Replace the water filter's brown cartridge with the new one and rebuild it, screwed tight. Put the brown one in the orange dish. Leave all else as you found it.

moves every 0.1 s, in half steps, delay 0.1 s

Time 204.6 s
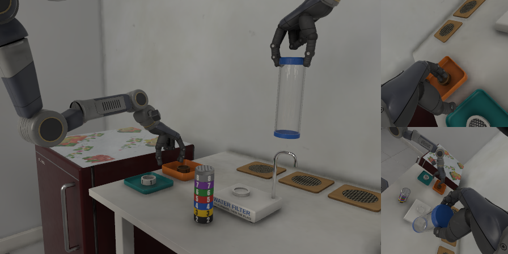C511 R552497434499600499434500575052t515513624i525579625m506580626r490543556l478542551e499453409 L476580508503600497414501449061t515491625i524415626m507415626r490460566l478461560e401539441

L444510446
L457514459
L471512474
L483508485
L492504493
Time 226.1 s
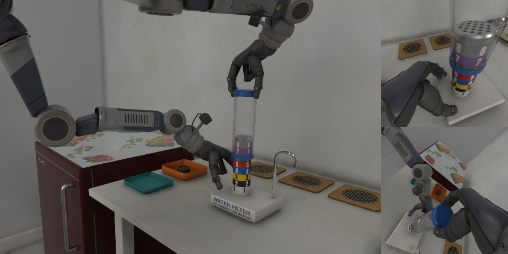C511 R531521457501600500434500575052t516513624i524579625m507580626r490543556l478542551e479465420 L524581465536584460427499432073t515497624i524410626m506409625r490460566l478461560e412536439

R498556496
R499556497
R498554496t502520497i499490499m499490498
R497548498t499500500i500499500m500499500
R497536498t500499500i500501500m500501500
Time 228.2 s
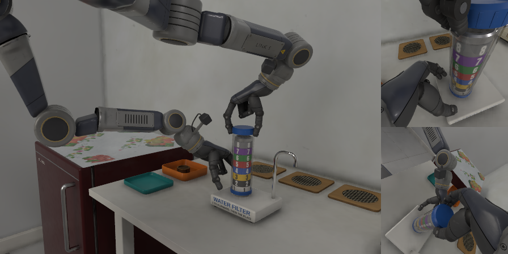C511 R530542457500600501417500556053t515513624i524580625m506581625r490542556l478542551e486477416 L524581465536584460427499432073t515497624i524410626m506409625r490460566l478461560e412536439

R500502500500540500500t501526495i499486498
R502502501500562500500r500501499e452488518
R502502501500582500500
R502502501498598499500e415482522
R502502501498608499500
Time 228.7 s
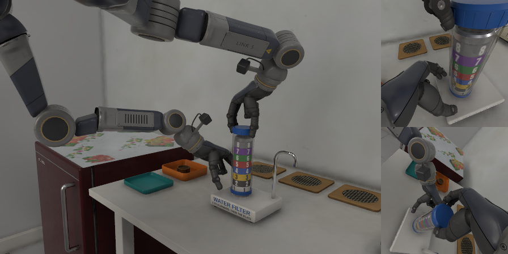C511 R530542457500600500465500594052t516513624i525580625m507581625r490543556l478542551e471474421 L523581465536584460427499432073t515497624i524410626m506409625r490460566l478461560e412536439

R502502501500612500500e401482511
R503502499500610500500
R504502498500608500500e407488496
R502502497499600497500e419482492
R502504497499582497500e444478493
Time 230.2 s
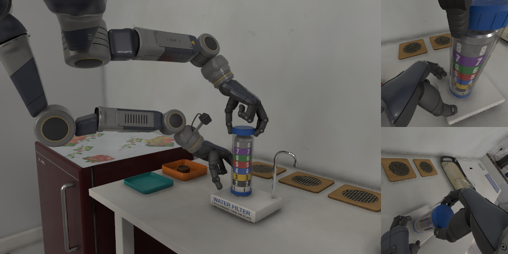C511 R531542458500600500592500461052t514513624i524579625m506580625r490543556l478542551e444490418 L523581465536584460427499432073t515497624i524410626m506409625r490460566l478461560e412536439

R500502493500564500500t501510499i499496499m500495499
R499502495500544500500t499500500i500501500m500501500
R499502495499514502500t499498500i500502500m500502500 L499498497
R499500495499484502500t499497500i500503500m500503500
R498502496501454503500t500497500i500504500m500504500
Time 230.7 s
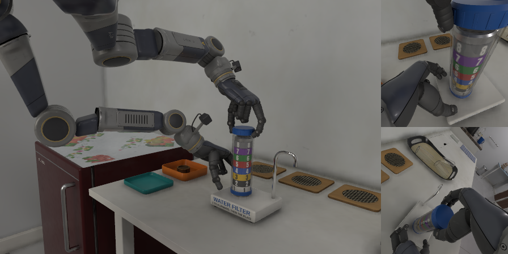C511 R531543458500600499578499438058t515509624i524581625m506582625r490543556l478542551e452489420 L524581465536584460427499432073t515497624i524410626m506409625r490460566l478461560e412536439

R497500498502432501500t500497500i500505500m500504500r500499504l501498502e438518487
R497498498502420501500t500498500l500499503
R498498499500416500500t500499500r500498507l501498506e447500488
R499500497501416498500
R499500497501418498500t500501500r500500503l500500503
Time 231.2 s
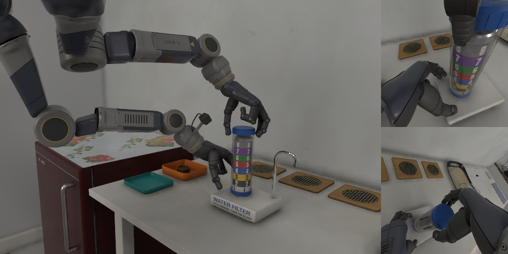C511 R531543458499600500600501498064t515507624i524586625m506586625r490541561l478540556e438491417 L523581465536584460427499432073t515497624i524410626m506409625r490460566l478461560e412537439

R500498496498422499500r500500502l500500502e500500500
R499498497498424499500r500500502l500500502e514516499
R499498497501424498500r500499503
R500498500503422499500r500500502
R498500499500412500500r500499501
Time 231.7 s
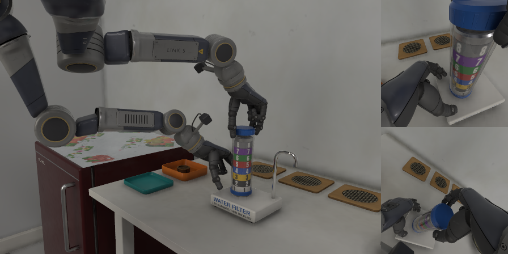C511 R531543457500600500576500565064t515507624i524586625m506586625r490541565l478539559e438491416 L524581465536584460427499432073t515497624i524410626m506409625r490460566l478461560e412537439

R498498499500400500500
R498498499502392501500e603504510
R499498497502390501500
R498498499500390500500e615490498
R498500496499390502500
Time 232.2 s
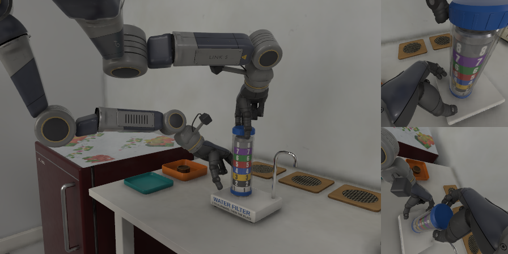C511 R531543458501600500479500598064t515507624i524586625m506586625r490540566l478539559e465493418 L524581465536584460427499432073t515497624i524410626m506409625r490460566l478461560e412537439

R498498496499398502500
R498498496499410502500i499498500m500499500
R498498496500432500500t500505500i499494500m500495500
R498498496502454501500
R497498498502482501500t500505500i500499500m500495500
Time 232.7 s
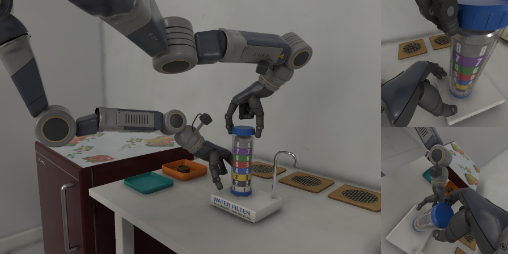C511 R531543458500600500418500557057t515510624i523583625m506583625r490540566l478539559e487490413 L524581465536584460427499432073t515497624i524410626m506409625r490460566l478461560e412536439

R498498496500512500500t500504500m500500501e493496505
R499498497500540500500t500499500
R498498499500564500500t501509499i500494500m500495499r500501499l501500499
R497500498500584500500t502518498i499489499m500489497r500500497l501500497e422516519
R498500499500598500500t503525496i499486499m499486497
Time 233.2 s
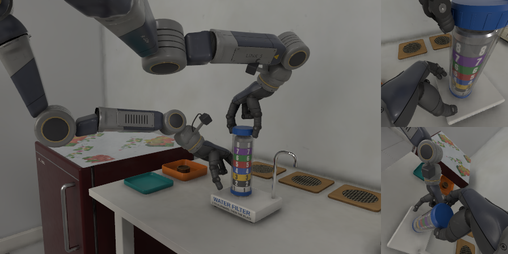C511 R531543458500600500450500587054t514513624i524582625m507582625r490540565l479539558e475492417 L524581465536584460427499432073t515497624i524410626m506409625r490460566l478461560e412537439

R498500499500606500500r500500497e400508513
R498500499498608499500t503526495i499486498m500487497r500500497l500500498
R498500499498608499500l501500498e394502498
R498500499498608499500r500500497l501501498
R498500499500602500500r500500497l500501498e416486493
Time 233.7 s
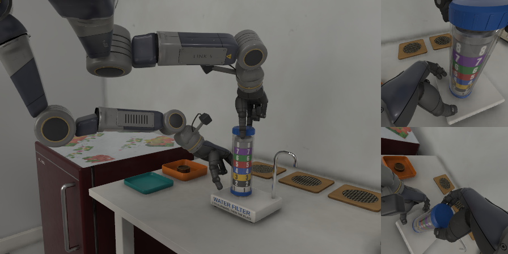C511 R531543457500600500548500588052t514513624i525580625m507580625r490540561l479540555e446493418 L524581465536584460427499432073t515497624i524410626m506409625r490460566l478461560e412537439

R498500499500588500500e438474496
R498500499498580499500t504526495r500501497l500500498
R497502501498576499500
R499500502498574499500l500501498
R499500502498576499500
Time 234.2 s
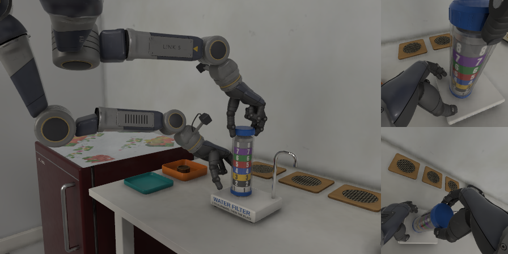C511 R531543457500600500596500529052t514513624i525580625m507580625r490541557l479541552e435491416 L524581465536584460427499432073t515497624i524410626m506409625r490460566l478461560e412537439

R499500502500580500500r499501499
R500500500500584500500e541498513
R502500501498586499500
R502500501498582499500t505526495r500502499
R503500499500570500500t503515499i499493500m500493499r500501500
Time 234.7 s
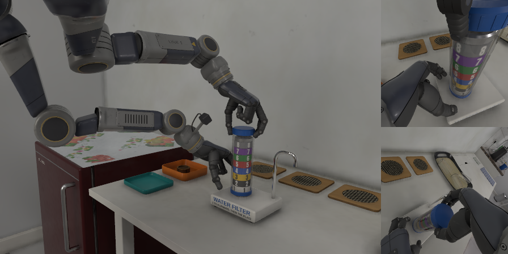C511 R530543457501600500588500453052t513513624i525580625m506580625r490542556l478542551e446491418 L523581465536584460427499432073t515497624i524410626m506409625r490460566l478461560e412536439

R503498499500552500500t501501500i500499500m500499500r500499500
R501498498499532502500t501499500i500502500m500501500r500499500
R501498498499514502500t502498500i500503500m500503500
Rt502497500i500504500m500504500
Rt502495500i500505500m500505500r500499502l500499501
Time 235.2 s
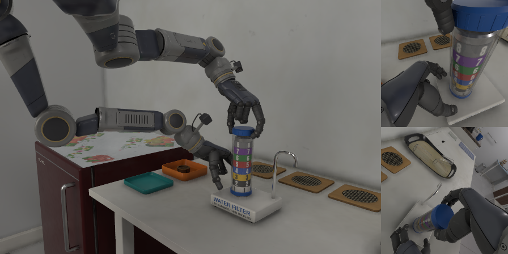C511 R531543458500600500573500431058t513510624i525582625m506582625r490541556l478542551e454488420 L524581465536584460427499432073t515497624i524410626m506409625r490460566l478461560e412536439

Rt501496500i500503500r500498503l500499504
Rt501498500i499502500m500502500r500499506l500499503
Rt501500500l501499505
R500500496t500501500r500500503
Rt500501500r500500502l500500503
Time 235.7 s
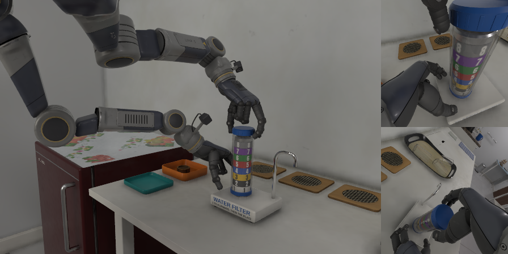C511 R531543457500600500573500431065t515506624i524586625m506587625r490540562l478540556e455488420 L524581465536584460427499432073t515497624i524410626m506409625r490460566l478461560e412537439

Rr500500502l500500502
Rr500500502l500500502
Rr500500502
R499500497500498500500r500500502
R499500497500488500500
R498498499500474500500l501499501e473506495
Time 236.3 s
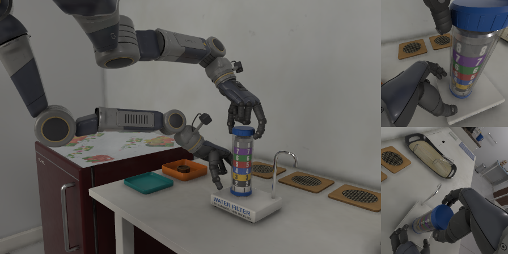C511 R531543457500600500575500434065t515507624i524586625m506587625r490540566l478540559e453489420 L524581465536584460427499432073t515497624i524410626m506409625r490460566l478461560e412537439

R497498498500452500500
R497500498500432500500e438516487
R497500498500420500500
R498498499500416500500
R499498497500414500500e465488493
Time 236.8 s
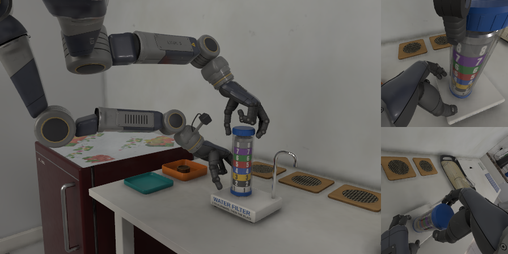C511 R531543458499600500600501492065t515507624i524586625m506587625r490540566l479539560e438492416 L523581465536584460427499432073t515497624i524410626m506409625r490460566l478461560e412537439

R500500496500416500500e481492496
R500500496501420498500e502524492
R499500497501418498500e520548489
R498498499501416498500
R498498499500412500500
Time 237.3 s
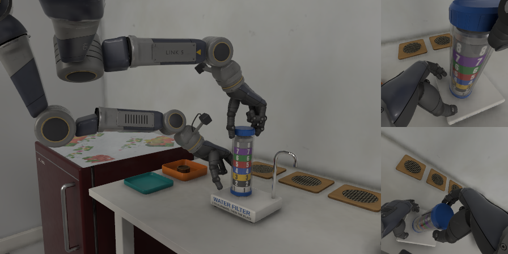C511 R531543457500600500581500558065t515507624i524586625m506587625r490540566l479539560e437496415 L524581465536584460427499432073t515497624i524410626m506409625r490460566l478461560e412537439

R498498499500402500500
R498498499502394501500
R498498499501390503500e608492510
R498498499499388502500
R498498499502390501500
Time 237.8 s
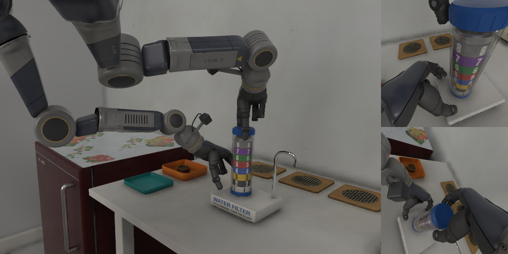C511 R531543458501600500489501599065t515507624i524586625m506587625r490540566l479539560e463498416 L524581465536584460427499432073t515497624i524410626m506409625r490460566l478461560e412537439

R498500496501394503500e611478489
R498498496499404502500
R498496496500420500500t500506500i500495500m500495500
R497498494500442500500
R498498496500466500500i500495500m500495500
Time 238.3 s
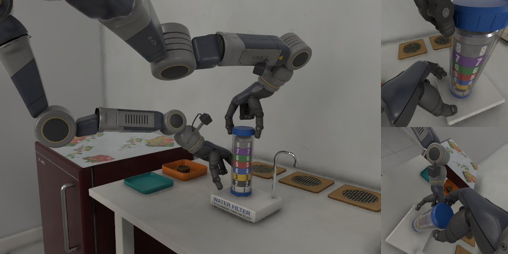C511 R531543457501600500420500560058t515511624i524584625m506584625r490540566l479539560e486493413 L524581465536584460427499432073t515497624i524410626m506409625r490460566l478461560e412537439

R498500496500498500500t500505500i500501500m500500499
R498498496500526500500t500501500i500499500m500499500
R498498499500552500500t501510499i500494500m500494499r500501498l500501498e455512513
R498500499500574500500t502519497i499488499m500488498r500500497l500500497
R498500499500592500500t502524496i499487499m500487498l501500497
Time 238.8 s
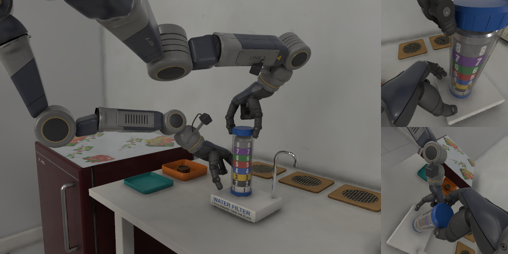C511 R531543457500600500436500577054t515513624i524583625m506583625r490540565l479539559e482494414 L524581465536584460427499432073t515497624i524410626m506409625r490460566l478461560e412537439

R498500499500604500500r500500497l501500497e402518512
R498500499500608500500t502525496i498486499m499487498r500500497
R498500499500608500500l500500498e395510501
R498500499498608499500r500500497l500500498
R498500499498606499500t503526495m500488497l500500498e408496490
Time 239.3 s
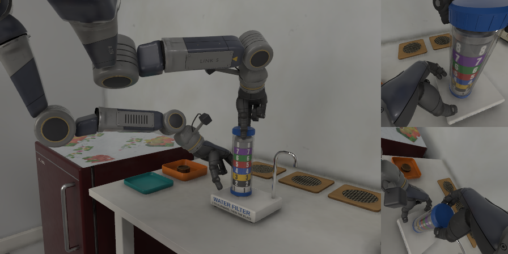C511 R531543457500600500539500592052t515514624i524581626m506581625r490540560l479539555e450499416 L523581465536584460427499432073t515497624i524410626m506409625r490460566l478461560e412537439

R500500500501596498500e426478496
R501502498500586500500i499487498r500501498l500501498
R500502500498582499500
R500502500498580499500
R500500500500578500500t502526495r500501499l500501499
